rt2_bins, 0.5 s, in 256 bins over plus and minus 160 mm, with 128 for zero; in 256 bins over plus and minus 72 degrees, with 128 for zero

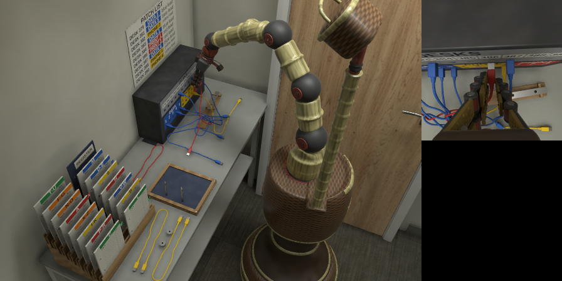R 612 -377 1002, 33 -7 -94, -21 -98 0, 12. Camera 166 1292 2308, 15 -69 -71, -98 -22 0

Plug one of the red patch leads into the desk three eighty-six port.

0 135 126 128 128 128 128 255
